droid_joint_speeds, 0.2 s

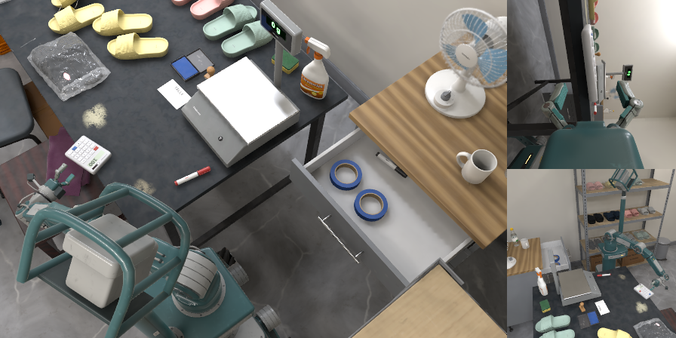R joints -29 86 45 -84 96 -138, 667 135 10, 35 -94 0, -1 0 100, 70. Camera -392 77 1580, 38 -27 -89, -59 -81 -1

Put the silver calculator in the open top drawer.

[0.02, 0.00, 0.01, -0.01, -0.01, 0.00, 0.00]
